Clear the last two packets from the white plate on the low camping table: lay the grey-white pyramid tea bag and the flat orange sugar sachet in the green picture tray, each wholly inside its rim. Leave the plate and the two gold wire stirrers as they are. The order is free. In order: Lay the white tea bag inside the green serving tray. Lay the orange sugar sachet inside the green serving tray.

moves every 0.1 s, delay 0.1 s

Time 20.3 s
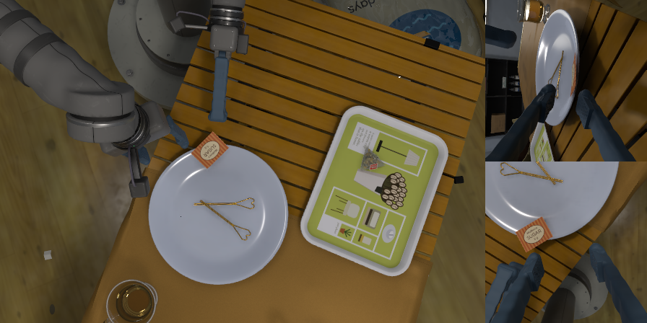C580 R463706293514599501408513462060e393634348 L486722311489541409504591541028e551645404

hold
R499499500
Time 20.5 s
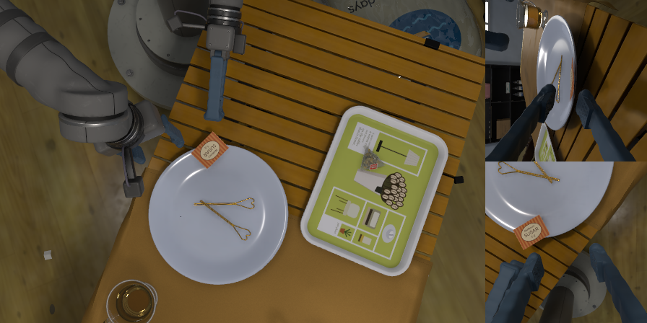C580 R462706293514599502408513462060e392634348 L485722311488540409505592540028e551645403

hold
hold
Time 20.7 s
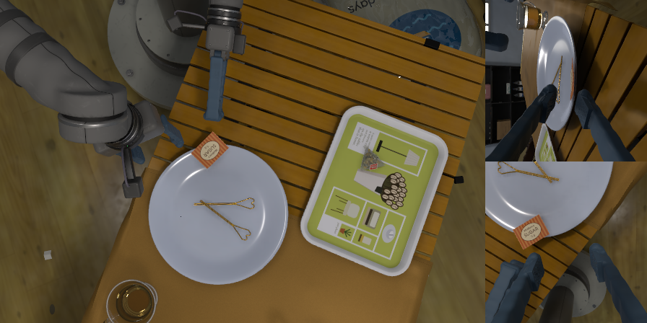C580 R462705293514599502408513462060e392634348 L485722311488540409505591540025e551645403

hold
L498506493
L497512486
